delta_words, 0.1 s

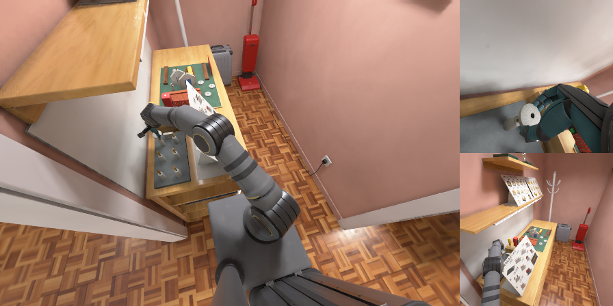R -363 593 485, 2 100 -1, -70 2 72, 39, tips 13 14 104, 18 66 105, 3 65 105. Base. Head -15 58. Camera 715, 0 85 53, 100 0 0

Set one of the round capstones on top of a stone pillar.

R down 5 close 15t500513498i500492499m500496499 B500500500
